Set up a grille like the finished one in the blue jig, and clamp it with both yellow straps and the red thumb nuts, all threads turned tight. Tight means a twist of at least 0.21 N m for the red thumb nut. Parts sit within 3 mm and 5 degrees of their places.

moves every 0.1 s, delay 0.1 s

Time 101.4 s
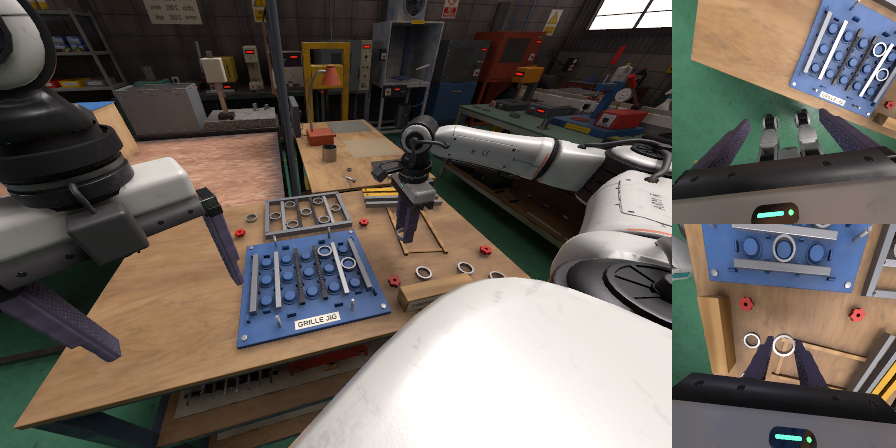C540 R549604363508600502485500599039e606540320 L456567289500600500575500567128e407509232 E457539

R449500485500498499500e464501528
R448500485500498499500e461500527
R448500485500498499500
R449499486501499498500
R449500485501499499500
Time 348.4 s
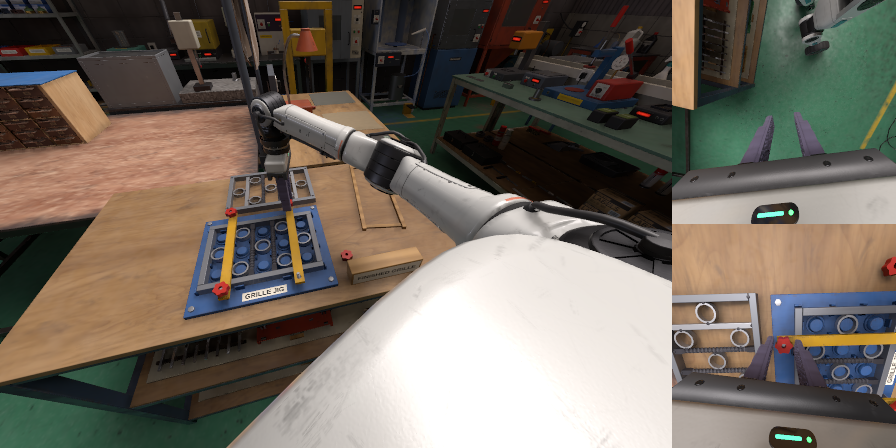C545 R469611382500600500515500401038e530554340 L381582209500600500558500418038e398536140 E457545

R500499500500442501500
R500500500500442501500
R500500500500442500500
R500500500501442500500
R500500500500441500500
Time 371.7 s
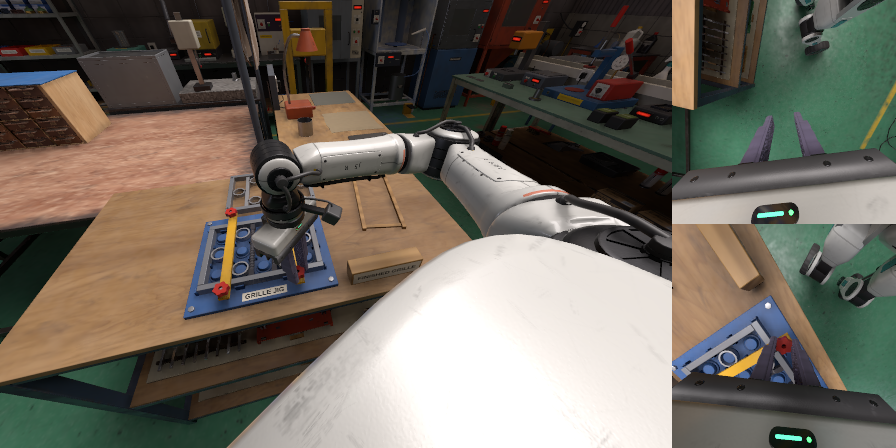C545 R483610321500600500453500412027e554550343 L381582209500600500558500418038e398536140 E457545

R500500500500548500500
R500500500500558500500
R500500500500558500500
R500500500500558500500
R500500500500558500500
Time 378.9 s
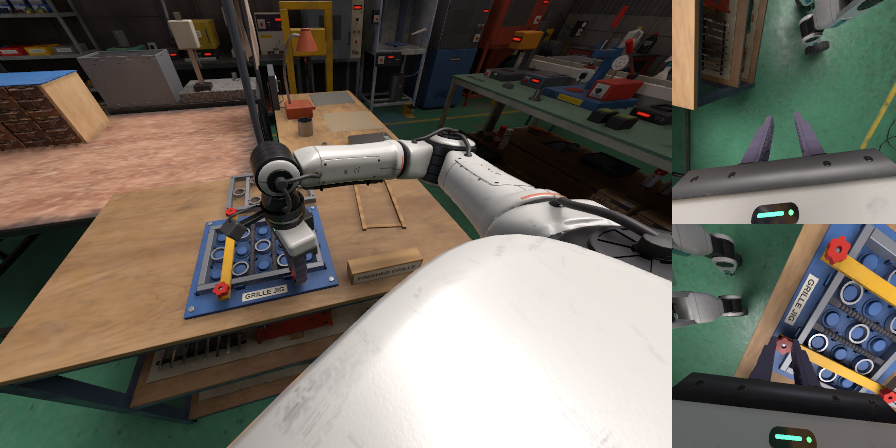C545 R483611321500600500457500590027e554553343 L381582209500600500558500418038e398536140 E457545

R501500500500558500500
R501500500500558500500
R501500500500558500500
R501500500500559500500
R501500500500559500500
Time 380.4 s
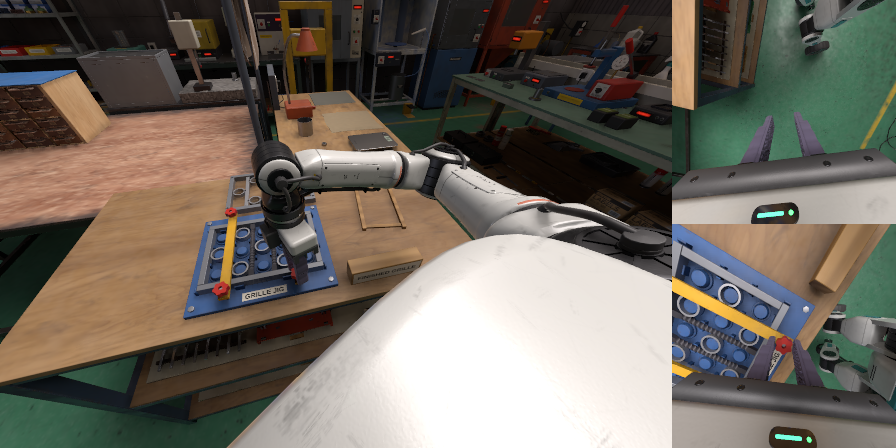C545 R483611321500600500553500415038e553559341 L381582209500600500558500418038e398536140 E457545

hold
hold
R500500500500476500500
R500500500500452500500
R500500500500443500500
R500500500500442500500
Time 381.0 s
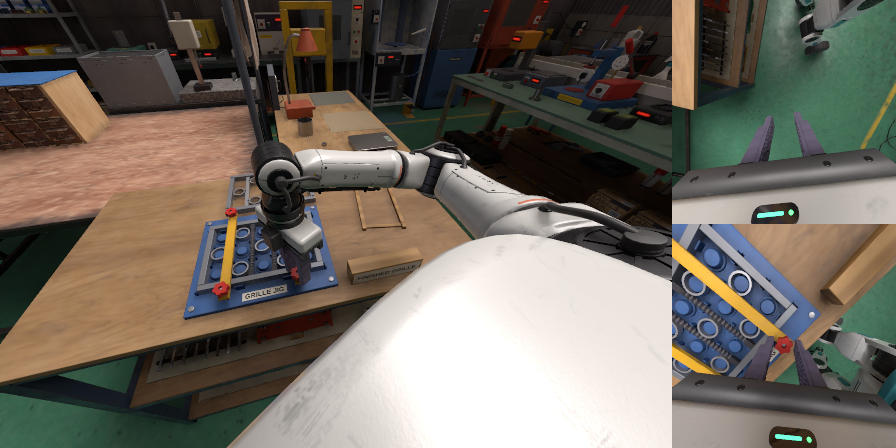C545 R483611321500600500585500447038e553558342 L381582209500600500558500418038e398536140 E457545

R500500500500441500500
R500500500500442501500
R500500500500442501500e503491502
R500499500500442500500
R500499500500442500500
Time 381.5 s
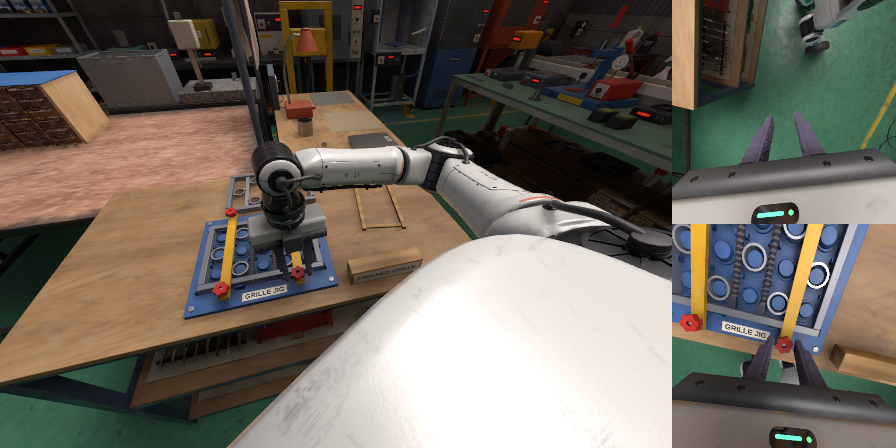C545 R483611321500600500591500541038e554556342 L381582209500600500558500418038e398536140 E457545

R500500500500442500500
R500501500500441500500
R500500500500441500500
R500500500500442500500
R500500500500442500500
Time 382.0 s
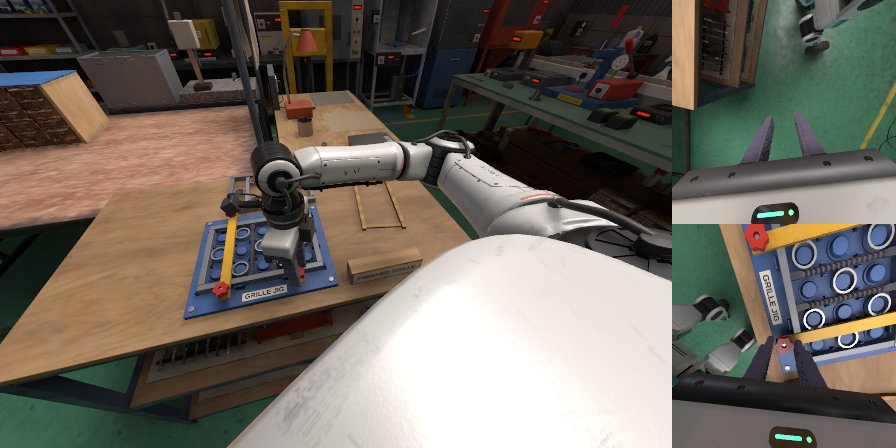C545 R483611321500600500505500600038e554554343 L381582209500600500558500418038e398536140 E457545

R500500500500442500500
R500500500500442500500
R500500500500442500500
R500500500500442500500
R500500500500442500500
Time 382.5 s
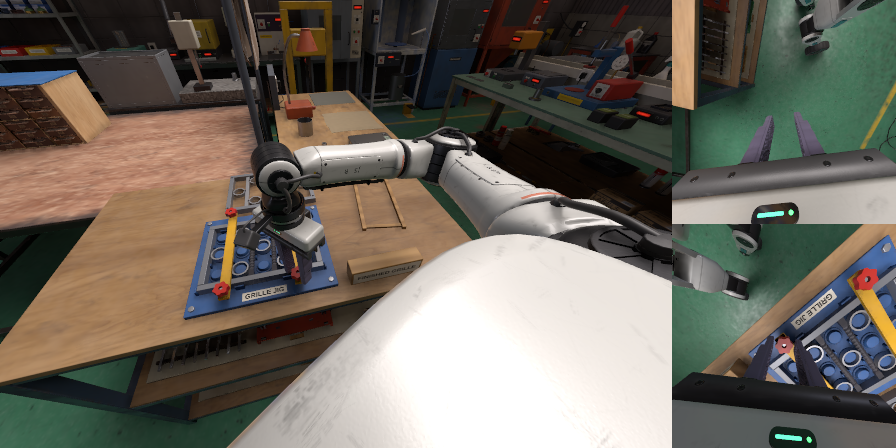C545 R483611321500600500414500551038e554552343 L381582209500600500558500418038e398536140 E457545

R500500500500442500500
R500500500500442500500
R500500500500442499500e499495501
R500500500500442499500
R500500500500445500462
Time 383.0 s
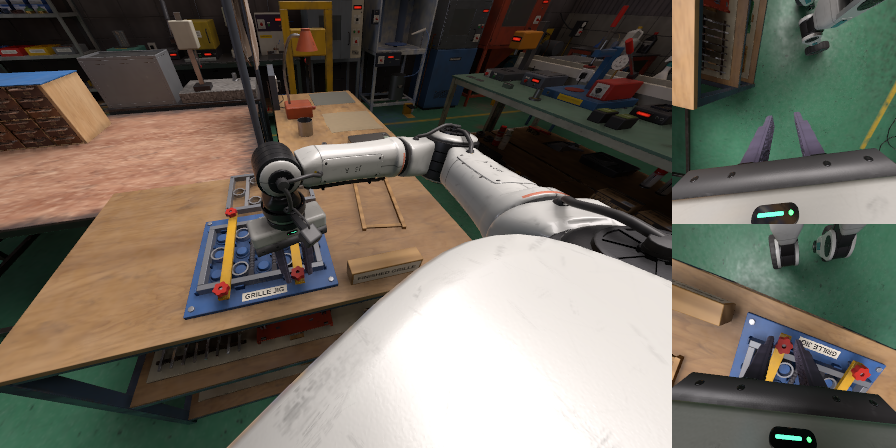C545 R483611321500600500415500447038e554551343 L381582209500600500558500418038e398536140 E457545

R500500500500466500500
R500500500500488500500
hold
hold
hold
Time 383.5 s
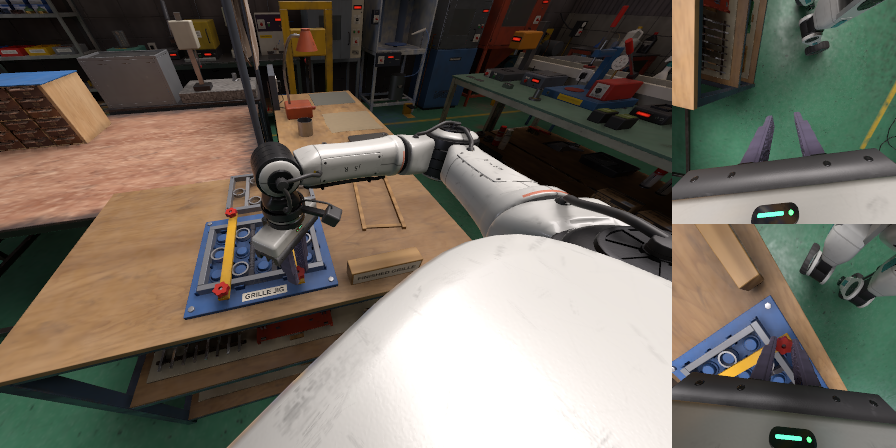C545 R483611321500600500453500412027e554550343 L381582209500600500558500418038e398536139 E457545

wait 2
R500500500500524500500
R500500500500548500500
R500500500500557500500
R500500500500558500500e500501500
R500500500500559500500
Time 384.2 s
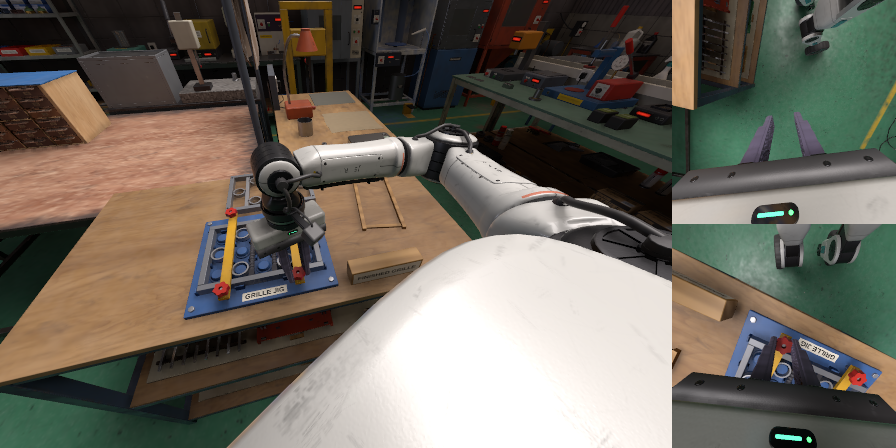C545 R483611321500600500408500460027e554551343 L381582209500600500558500418038e398536139 E457545

R500500500500559500500
R500500500500558500500
R500500500500558500500
R501500500500558500500
R501500500500558500500
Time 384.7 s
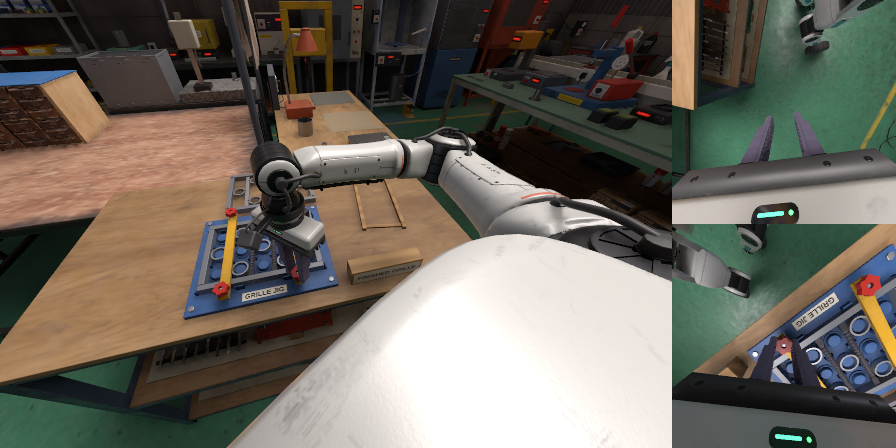C545 R483611321500600500430500571027e554553343 L381582209500600500558500418038e398536140 E457545

R501500500500558500500e501500500
R501500500500558500500
R501500500500559500500
R501500500500559500500
R501500500500558500500
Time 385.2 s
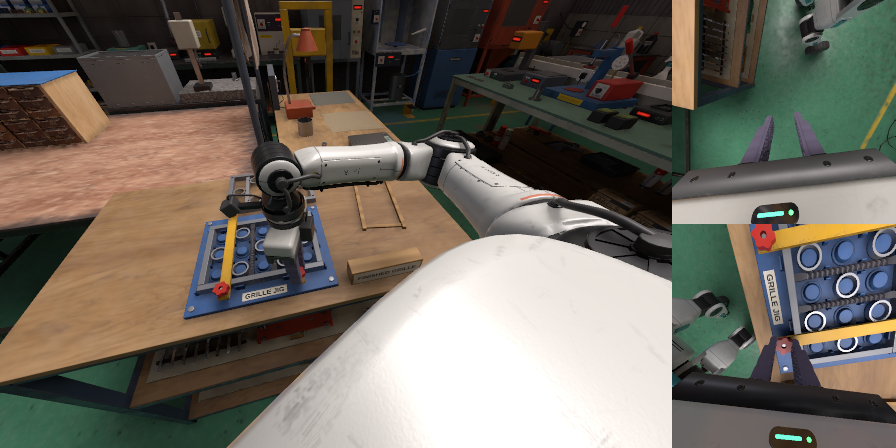C545 R483611321500600500521500598027e554554343 L381582209500600500558500418038e398536140 E457545

R501500500500558500500
R501500500500558500500
R501500499500558500500
R501500499500558500500
R501500499500558500500
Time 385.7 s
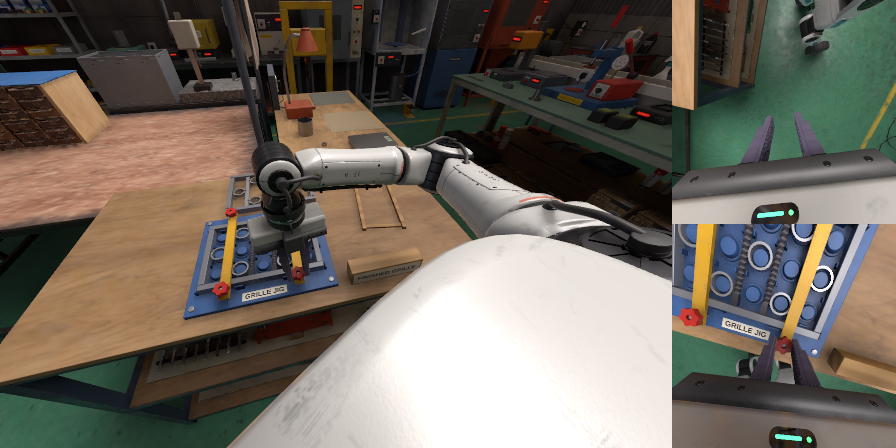C545 R483611321500600500596500527027e554556342 L381582209500600500558500418038e398536139 E457545

R501500499500558500500e500500500
R500500499500558500500
R500500499500558500500
R500500499500554500511
R500500499500534500500
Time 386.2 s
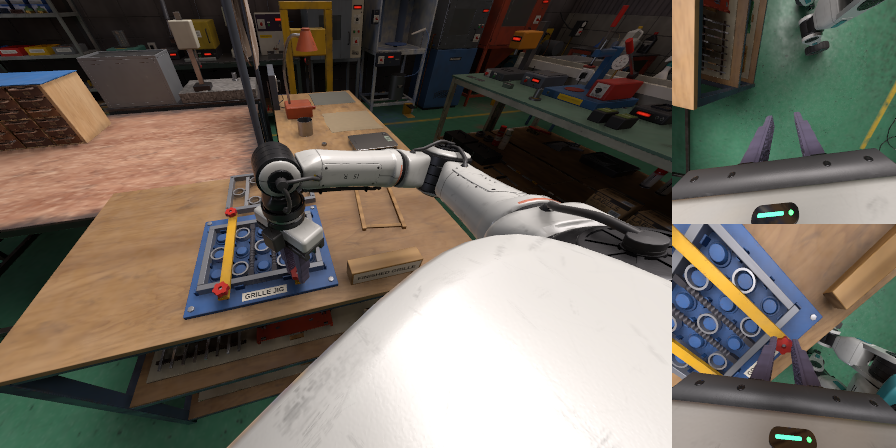C545 R483611321500600500569500428027e554558342 L381582209500600500558500418038e398536139 E457545

R500500499500512500500
R500500500500502500500
hold
hold
R500500500
hold
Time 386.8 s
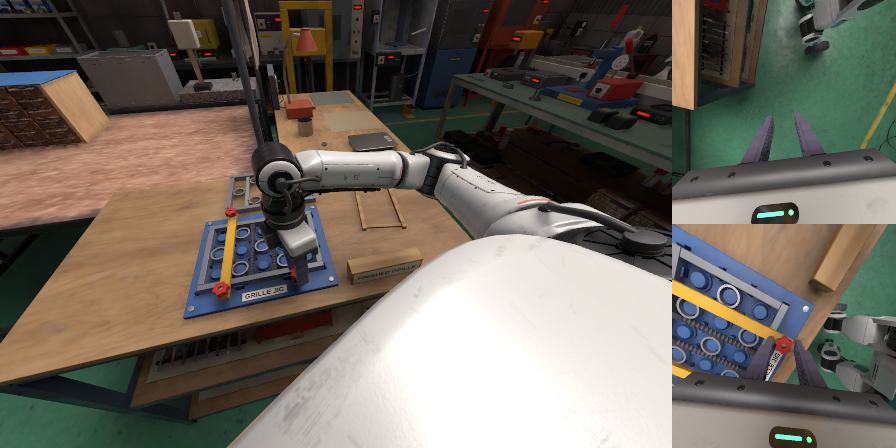C545 R483611321500600500553500415038e554559341 L381582209500600500558500418038e398536140 E457545

hold
R500500500500476500500
R500500500500451500500
R500500500500442500500
R500499500500442500500
R500500500500442500500
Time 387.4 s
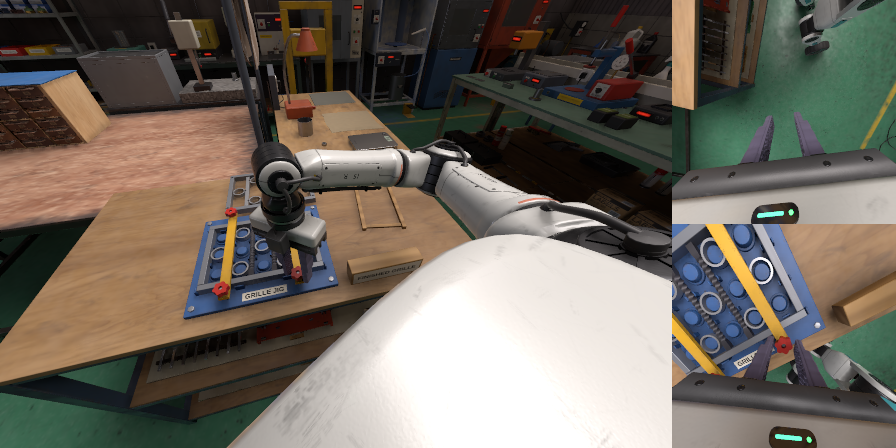C545 R483611321500600500595500468038e554558342 L381582209500600500558500418038e398536140 E457545

R500500500500442500500
R500500500500442500500
R500500500500442500500
R500500500500442500500
R500500500500442500500
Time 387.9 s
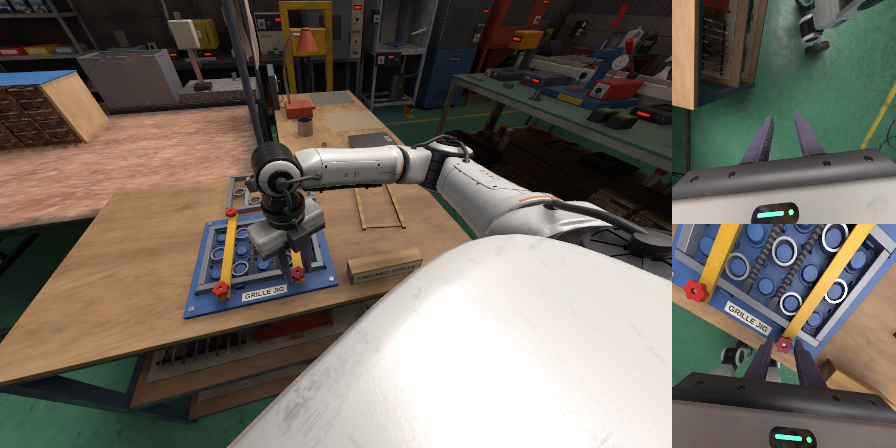C545 R483611321500600500573500569038e554556342 L381582209500600500558500418038e398536140 E457545

R500500500500442500500e500494501
R500500500500442500500
R500500500500442500500
R500500500500441500500
R500500500500441500500
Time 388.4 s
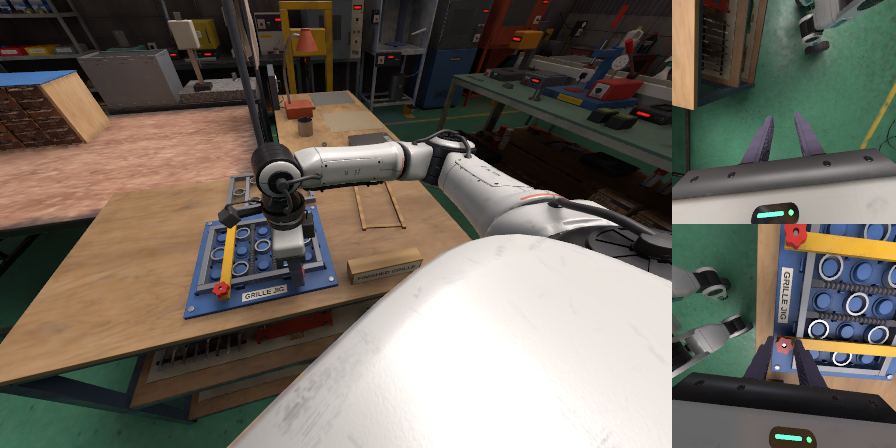C545 R483611321500600500473500596038e554554343 L381582209500600500558500418038e398536140 E457545

R500500500500442500500
R500500500500442500500
R500500500500442500500
R500500500500442499500
R500500500500442499500e498494501
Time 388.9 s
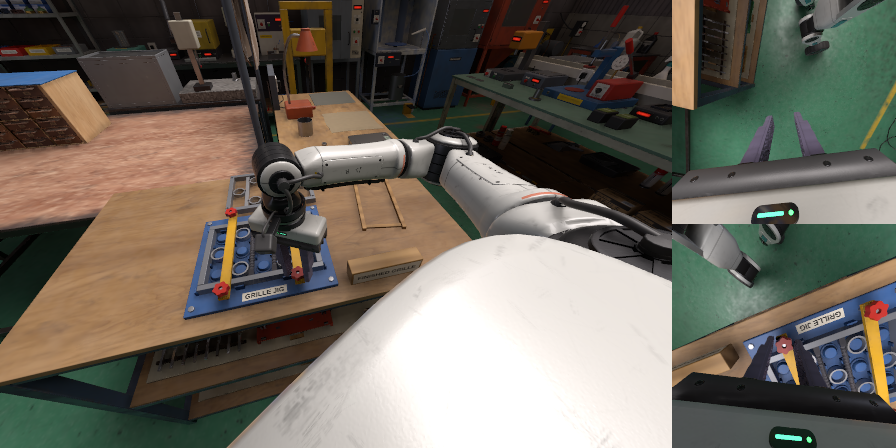C545 R483611321500600500402500520038e554552343 L381582209500600500558500418038e398536140 E457545

R500500500500442500500
R500500500500442500500
R500500500500442500500
R500499500500446500462
R500500500500466500500
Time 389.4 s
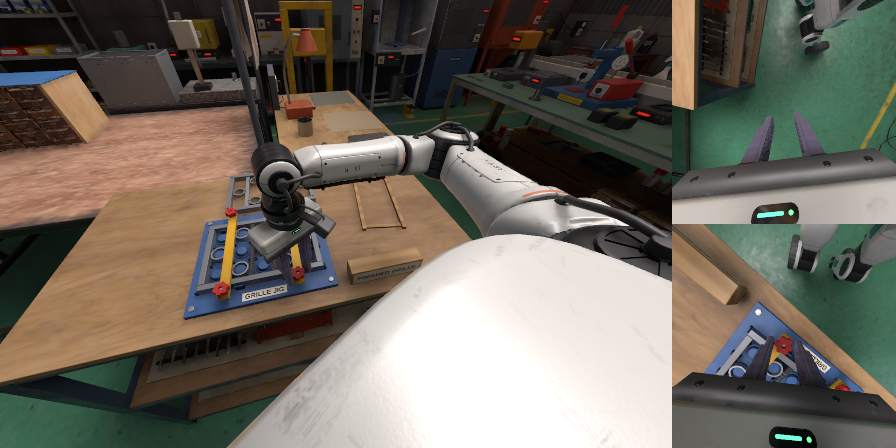C545 R483611321500600500444500417038e554550343 L381582209500600500558500418038e398536140 E457545

R500500500500487500500
hold
hold
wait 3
R500500500500525500500
R500500500500550500500
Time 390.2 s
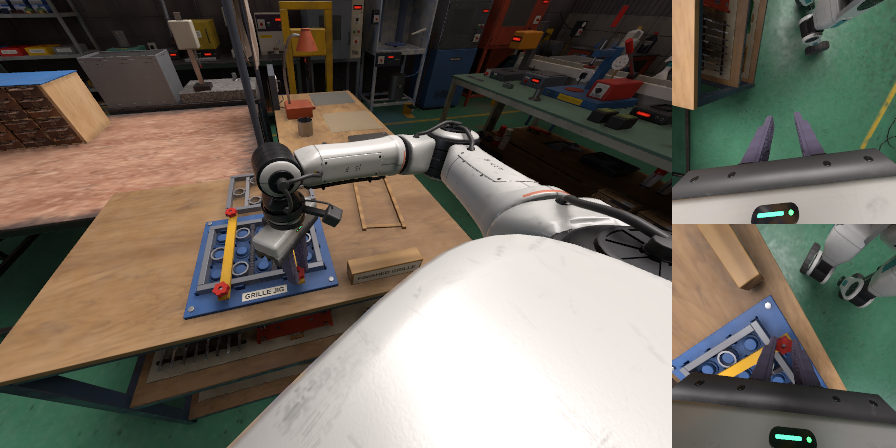C545 R483611321500600500454500411027e554550343 L381582209500600500558500418038e398536140 E457545

R500500500500559500500
R500500500500559500500e500500500
R500500500500559500500
R500500500500559500500
R500500500500560500500
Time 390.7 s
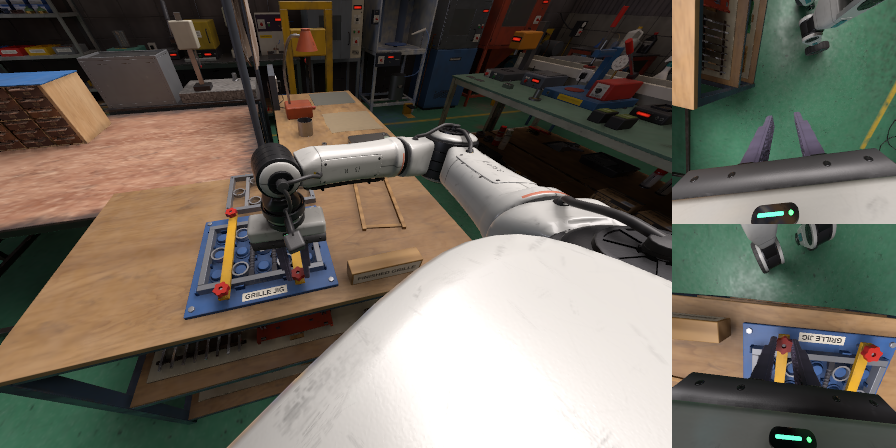C545 R483611321500600500400500505027e554552343 L381582209500600500558500418038e398536140 E457545

R500500500500560500500
R501500500500559500500
R501500500500559500500
R501500500500559500500
R501500500500559500500e501501500
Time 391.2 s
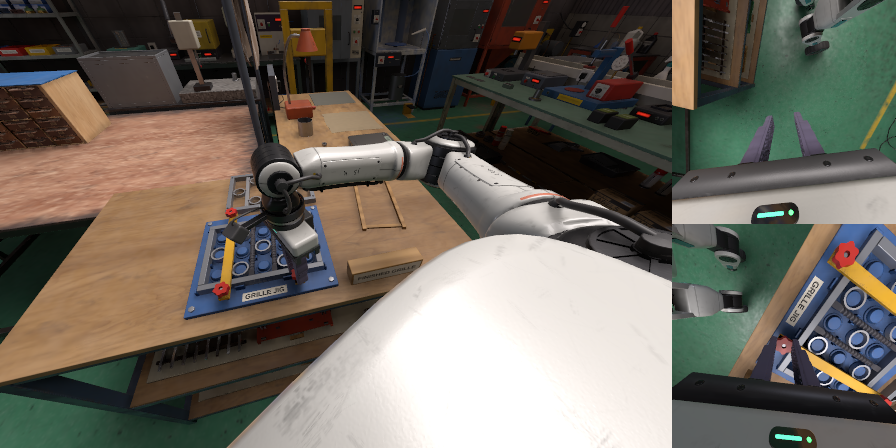C545 R483611321500600500450500587027e554554343 L381582209500600500558500418038e398536139 E457545

R501500500500560500500
R501500500500558500500
R501500500500548500500
R501500500500537500500
R501500500500532500500
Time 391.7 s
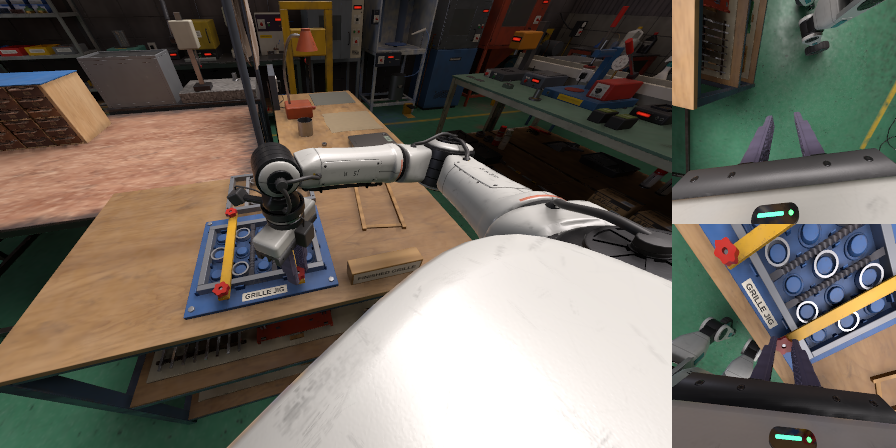C545 R483611321500600500550500587027e554555342 L381582209500600500558500418038e398536139 E457545

R501500500500532500500
R501500500500532500500
R501500499500531500500
R501500499500531500500
R501500499500531500500
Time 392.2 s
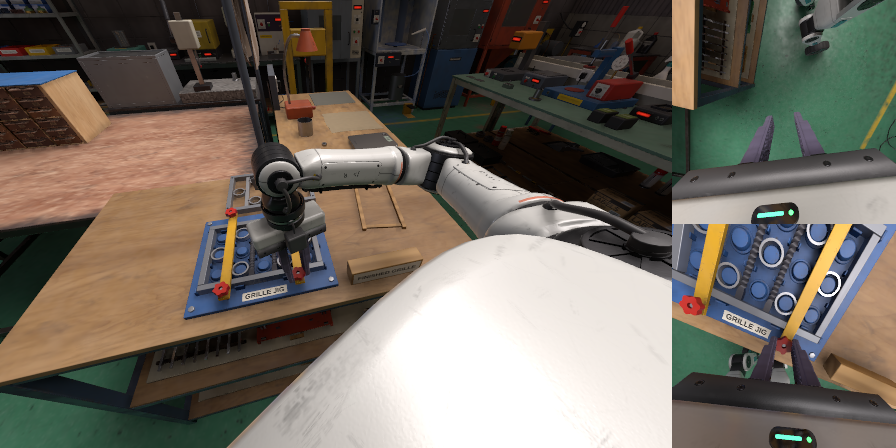C545 R483611321500600500590500544027e554556342 L381582209500600500558500418038e398536139 E457545

R501500499500532500500
R500500499500532500500e499500500
R500500499500532500500
R500500499500531500500
R500500500500500500500
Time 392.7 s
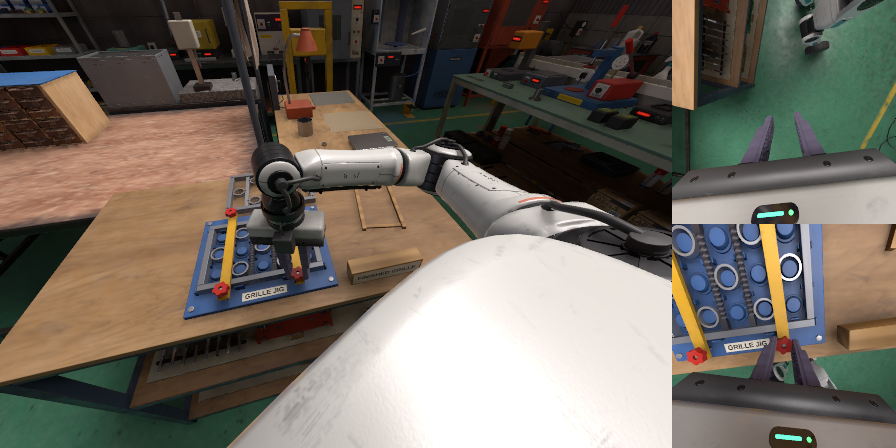C545 R483611321500600500599500488027e554557342 L381582209500600500558500418038e398536139 E457545

hold
hold
hold
hold
R500500500500498500511
hold
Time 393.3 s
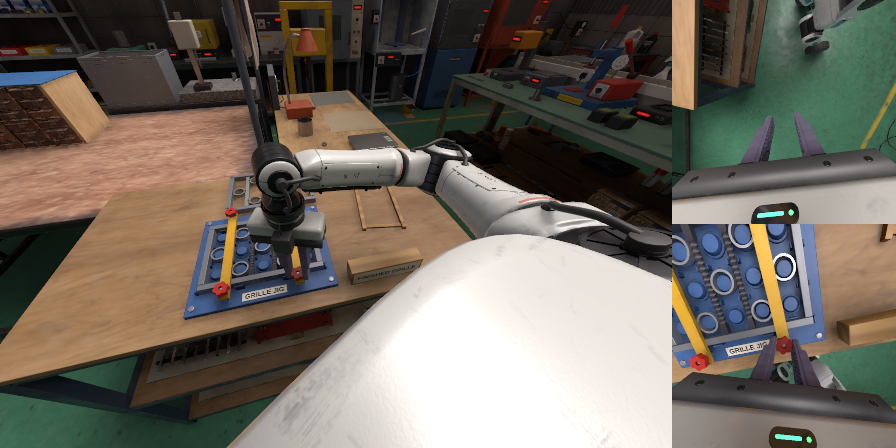C545 R483611321500600500599500486027e554557342 L381582209500600500558500418038e398536140 E457545

hold
hold
R500500500500499500504
R500496500
R500491500500499500500
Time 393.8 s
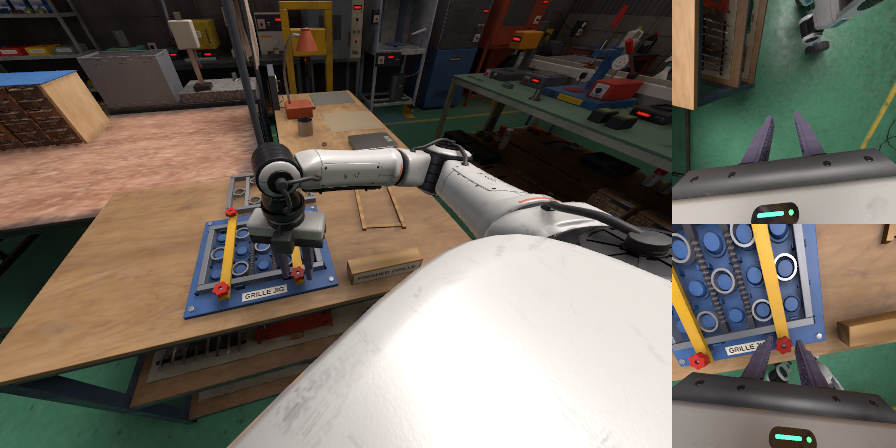C545 R483611321500600500599500488042e554557342 L381582209500600500558500418038e398536140 E457545

R498486506500491500500
R496482516500480500500
R494484525500467500500e501479504
R493491530500456500500e500481503
R493497530500449500500e501489502
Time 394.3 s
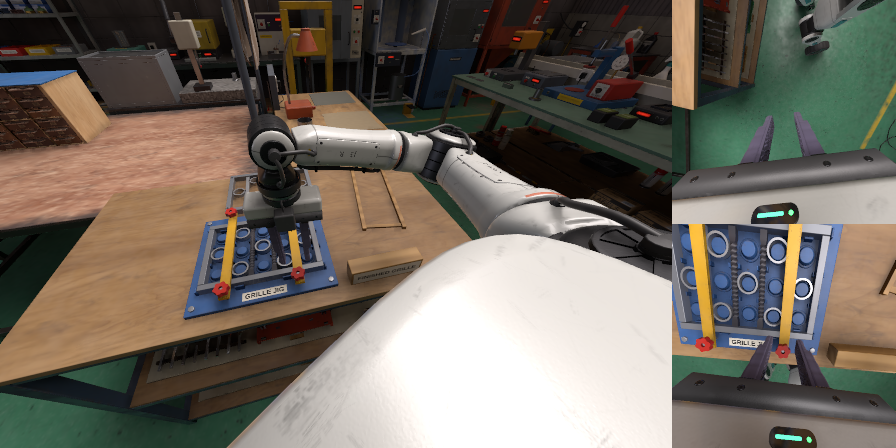C545 R481604329500600500597500525042e553552343 L381582209500600500558500418038e398537140 E457545

R492500529500446500500
R493500529501446500500
R493499529500446501500
R493500529500446501500
R493500529501446500500
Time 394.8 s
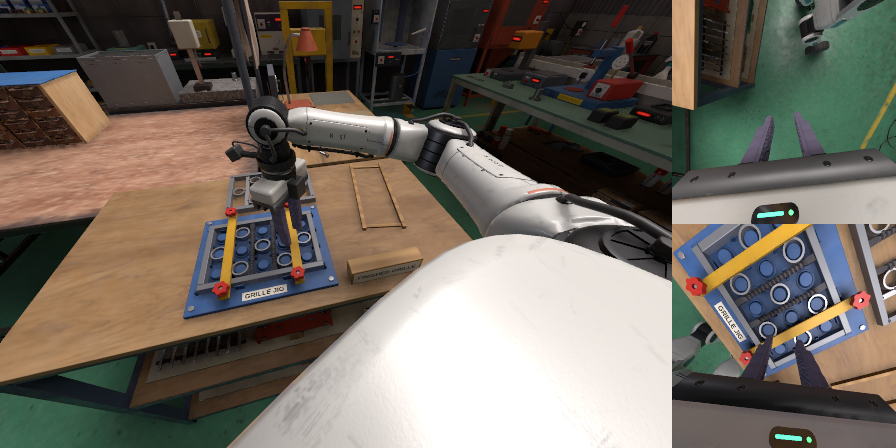C545 R477603345500600499532501595042e552548344 L381582209500600500558500418038e398536140 E457545

R493500529501446500500
R492500529500446500500
R493500529500446501500
R493500529501445501500
R493500529501445500500
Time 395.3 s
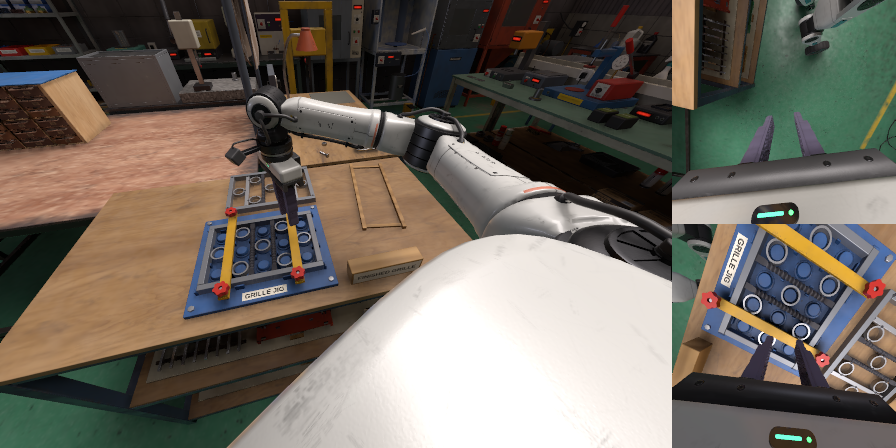C545 R474603362500600499429500571042e546545344 L381582209500600500558500418038e398536140 E457545

R493500529501446500500
R492502531500447500500
R491504535500449500500
R492509531501460500500
R495517521501477500500
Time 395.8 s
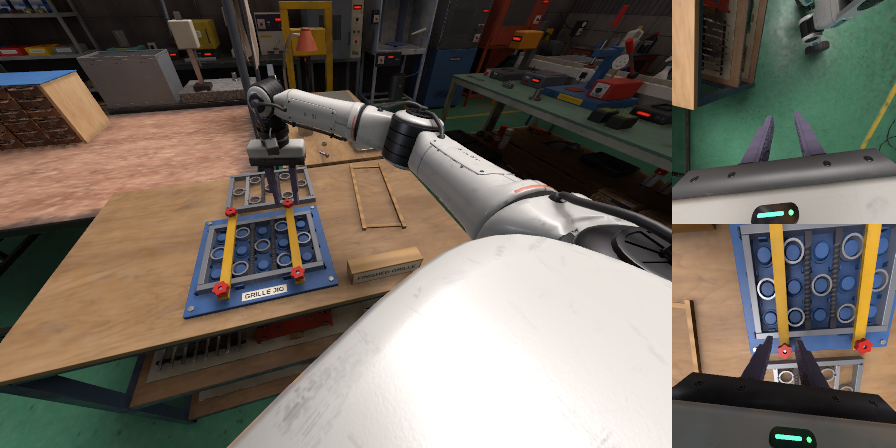C545 R470605379500600499401500487042e534543342 L381582209500600500558500418038e398536140 E457545

R498518511501490500500
R499512504
R499505501501499501460
R500502500500500501460
R500500500500500500460
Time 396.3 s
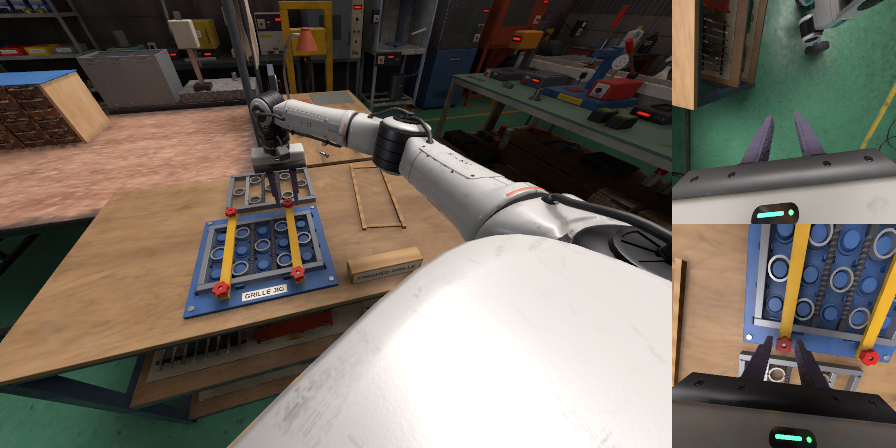C545 R469611382500600500403500477041e532545342 L381582209500600500558500418038e398536140 E457545

R500500500500500500468
hold
hold
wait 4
R500500500500525500500
R500500500500550500500
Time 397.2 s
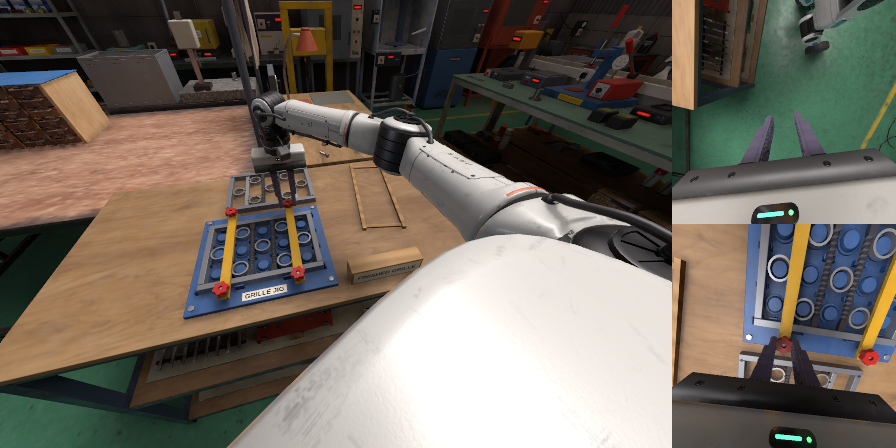C545 R469611382500600500403500477027e533545342 L381582209500600500558500418038e398536140 E457545

R500500500500559499500
R500500500500559499500
R501500500500559499500
R501500500500559499500
R501500500500559500500
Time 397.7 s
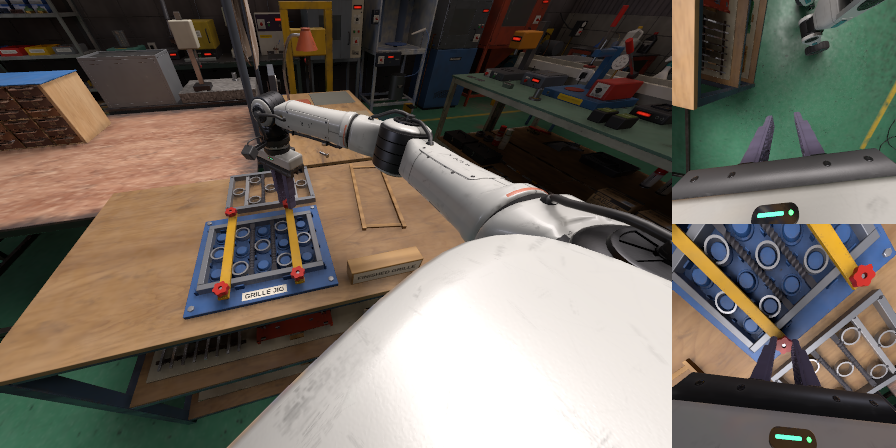C545 R469611382500600500430500571027e533546342 L381582209500600500558500418038e398536140 E457545

R501500500500560500500
R501500500500560500500
R501500499499557500500
R501500499499543500500
R501500499499528500500
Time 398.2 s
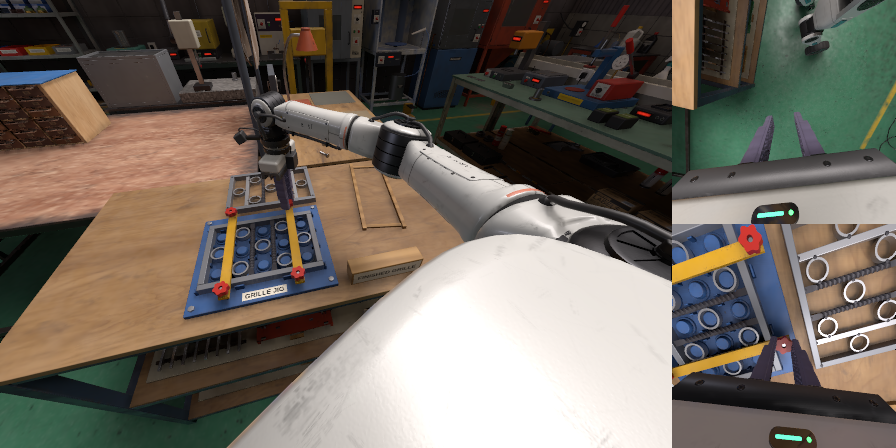C545 R469611382500600500539500592027e533547342 L381582209500600500558500418038e398536140 E457545

R501500499499521500500
R501500499499520500500
R501500499499520500500
R501500499499523500500
R501500499499537500500
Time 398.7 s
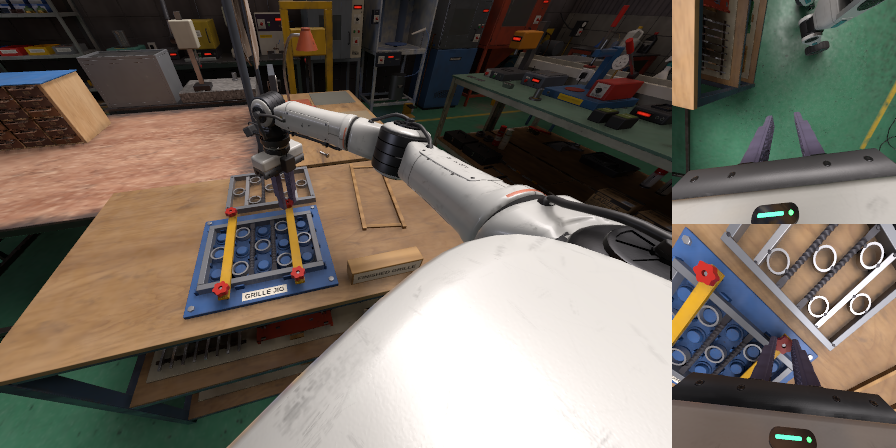C545 R469611382500600500569500573027e532548342 L381582209500600500558500418038e398536140 E457545

R501500499499549500500
R501500499500546500500
R501500499500538500500
R500500499500534500500
R500500499500533500500
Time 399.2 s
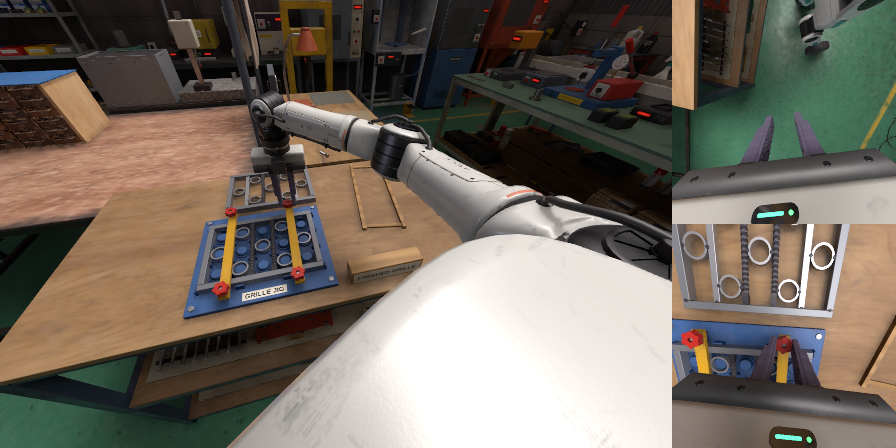C545 R469611382500600500600500508027e532548341 L381582209500600500558500418038e398536140 E457545

R500500499500532500500
R500500499500531500500
R500500500500498500500
hold
hold
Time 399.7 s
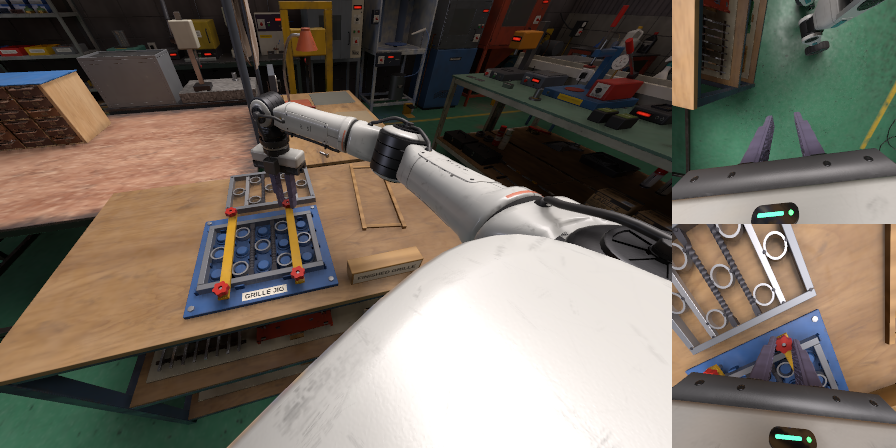C545 R469611382500600501596500471028e532549341 L381582209500600500558500418038e398536140 E457545

hold
hold
R500500500500501500511
hold
hold
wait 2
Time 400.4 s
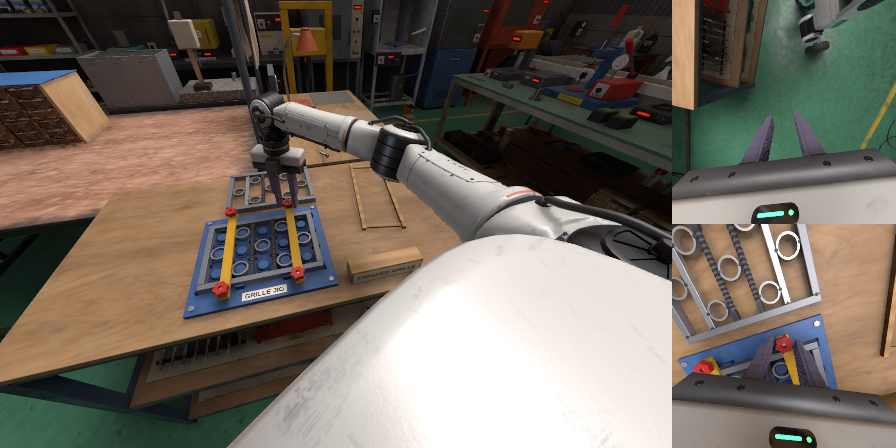C545 R469611382500600501597500476038e532549341 L381582209500600500558500418038e398536140 E457545

R500496500
R500491500
R500481500
R500472500500500500512
R502463497
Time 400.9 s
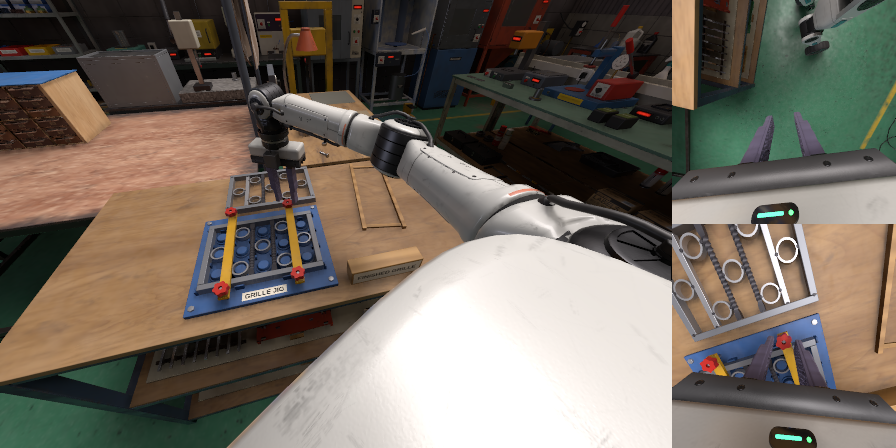C545 R469605382500600501597500476038e532547342 L381582209500600500558500418038e398536140 E457545

R504457494
R510457487
R517463478e525484505 Le500500500
R524476469e536485506
R528490462e544488504
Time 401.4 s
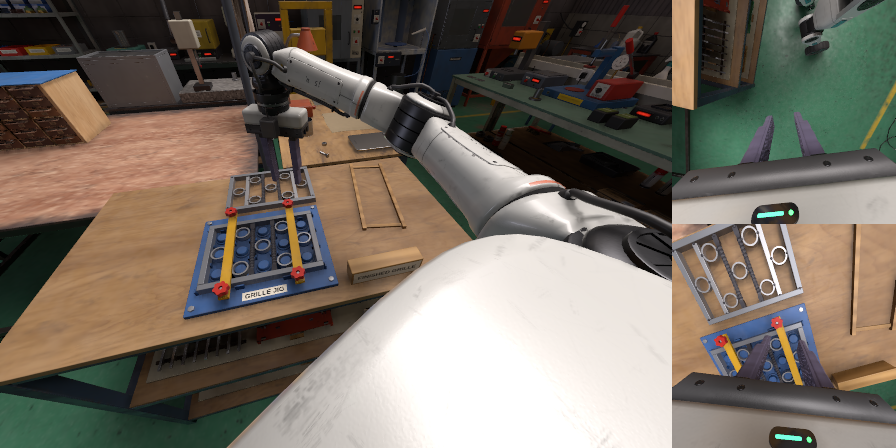C545 R475584375500600501597500476050e538538343 L381582209500600500558500418038e398536140 E457545

R530499459e543490502
R530502459
R528502461
R525502465
R517501476
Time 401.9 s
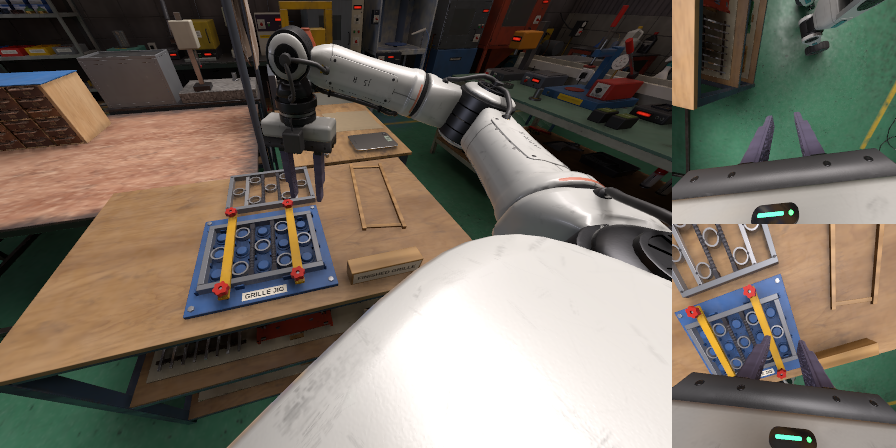C545 R489583354500600502597501476050e560534344 L380582209500600500558500418038e398536140 E457545

R509502487
hold
hold
R500500500
hold
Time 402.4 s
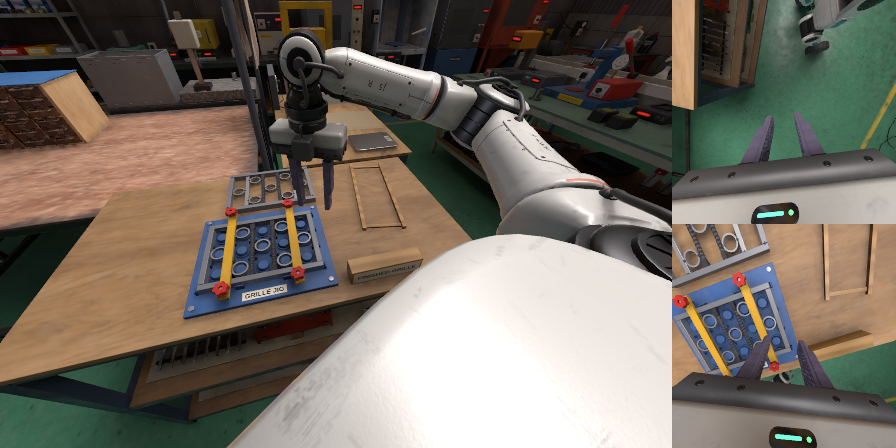C545 R493583349500600501597500476050e565535343 L381582209500600500558500418038e398536140 E457545

hold
hold
hold
hold
hold
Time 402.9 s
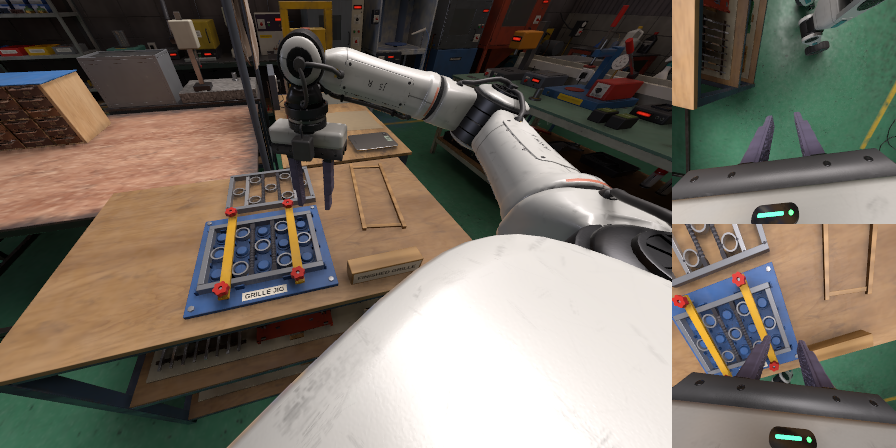C545 R493583349500600501597500476050e565535343 L381582209500600500558500418038e398536140 E457545

hold
hold
hold
hold
hold
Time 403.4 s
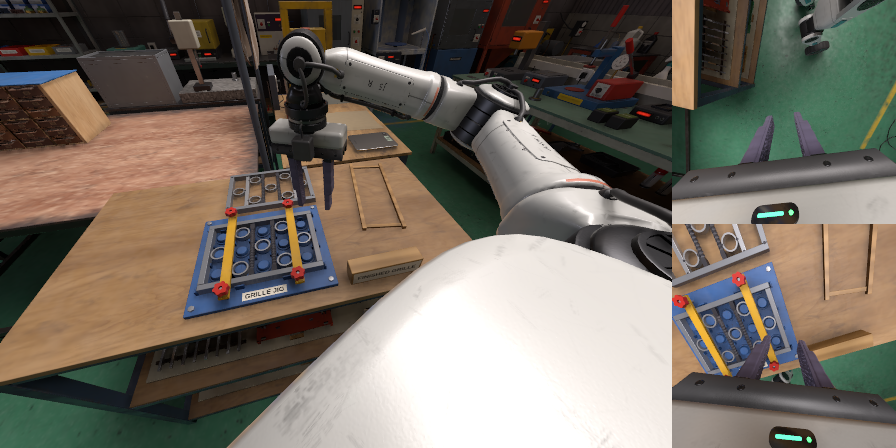C545 R493583349500600501597500476050e565535343 L381582209500600500558500418038e398536140 E457545

done
